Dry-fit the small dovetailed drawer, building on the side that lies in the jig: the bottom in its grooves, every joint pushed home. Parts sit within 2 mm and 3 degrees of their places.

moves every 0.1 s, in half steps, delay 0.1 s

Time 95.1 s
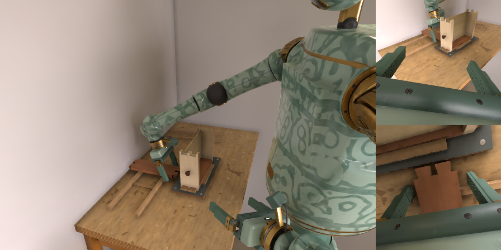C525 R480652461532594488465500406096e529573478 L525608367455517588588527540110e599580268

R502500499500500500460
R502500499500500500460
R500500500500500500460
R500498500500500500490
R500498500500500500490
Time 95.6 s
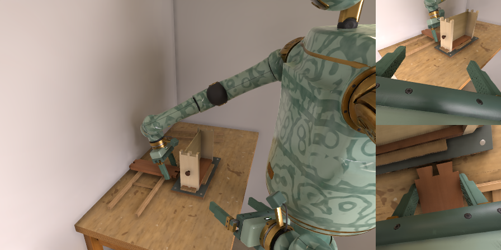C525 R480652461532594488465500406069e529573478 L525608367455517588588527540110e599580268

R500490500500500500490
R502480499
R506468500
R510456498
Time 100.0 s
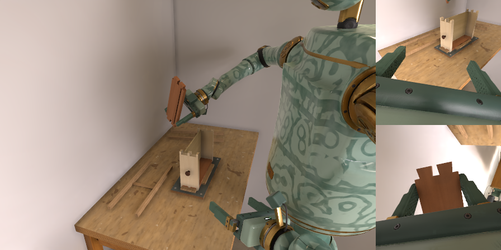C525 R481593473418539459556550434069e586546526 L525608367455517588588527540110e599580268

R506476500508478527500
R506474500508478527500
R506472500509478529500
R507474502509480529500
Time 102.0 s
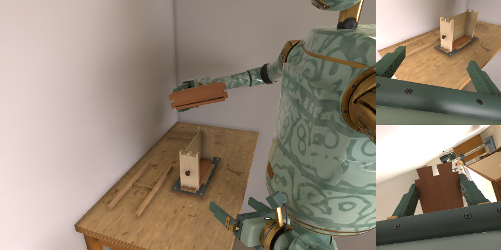C525 R489576470447501415517598490069e590564521 L525608367455517588588527540110e599580268

R512486493514480527500
R512488491516480526500
R510490492518480525500
R512494491517480523500
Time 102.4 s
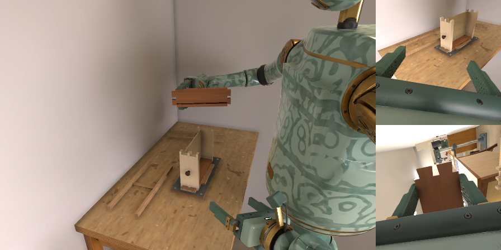C525 R491573468458502409500600502069e587565520 L525608367455517588588527540110e599580268

R512494491517480523500
R511496489518480525500
R511496489518480525500
R511498489519480523500
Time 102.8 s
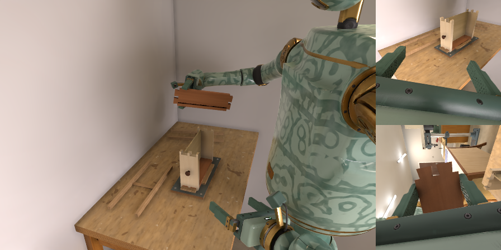C525 R494572466474509404477596515069e581565520 L525608367455517588588527540110e599580268

R511500489521480522500
R510504488521480522500
R510506488521480522500
R510506488523482521500
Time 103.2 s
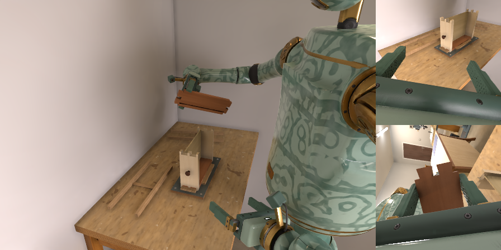C525 R496573464485519403460588524069e578564520 L525608367455517588588527540110e599580268

R510508488523482521500
R511510485525480521500
R511512483524480519500
R509514484526482518500
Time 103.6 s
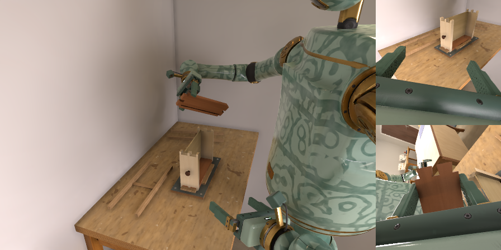C525 R499576460495537407440573532069e573562519 L525608367455517588588527540110e599580268

R509518484528482517500
R509520484528482517500
R506522483527482515500
R506524483529482515500
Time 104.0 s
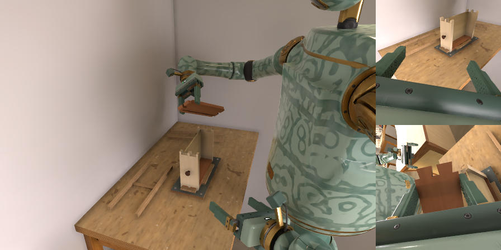C525 R500580457501554416428559537069e570561519 L525608367455517588588527540110e599580268

R508526480529482515500
R508530480530484512500
R507532478531484510500
R506534476531484510500
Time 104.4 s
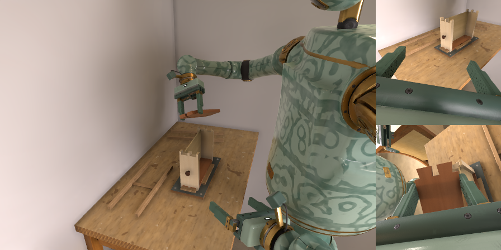C525 R502587452506574432417541538069e564560518 L525608367455517588588527540110e599580268

R506538476533484509500
R506544476531486508500
R505550479528488507500
R504550482523490504500
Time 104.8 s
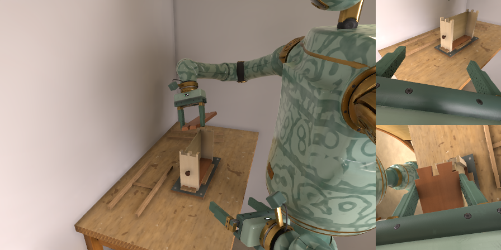C525 R503596447507586450411528536069e559560515 L525608367455517588588527540110e599580268

R501546487518494502500
R502538493511496500500
R503528497504498500500
R502514499
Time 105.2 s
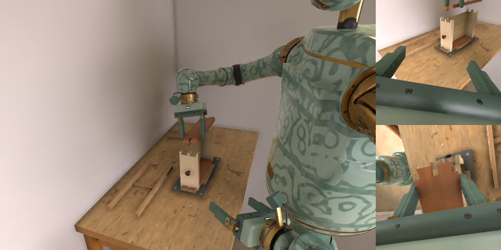C525 R503607445508591460409523535069e555563512 L525608367455517588588527540110e599580268

hold
hold
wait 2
R494506489501498502500
R489512481501498504500
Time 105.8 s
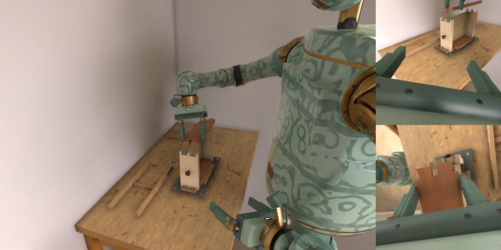C525 R502608444508592460409523535069e554564511 L525608367455517588588527540110e599580268

R492512484
R498512494499500503500
R502512499497500503500
R501510502496500501500
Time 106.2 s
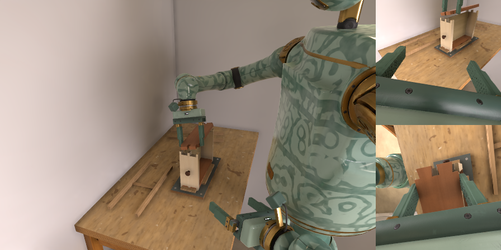C525 R501611442506591460408521534069e554566510 L525608367455517588588527540110e599580268

R502504506
R503502507
R502504506504500499500
R501508502506500498500
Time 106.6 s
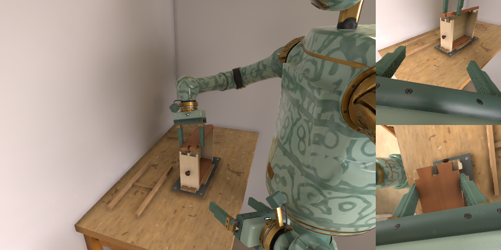C525 R502612443506591459408521534069e555566511 L525608367455517588588527540110e599580268

R497506499
R497502497
R496500500501500504500
R496502501504500509500
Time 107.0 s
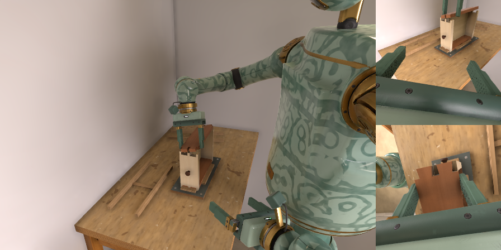C525 R501613443506592461408520534069e554566510 L525608367455517588588527540110e599580268

R496504501506500515500
R498504501508500521500
R500506500509500524500
R500506500507500523500
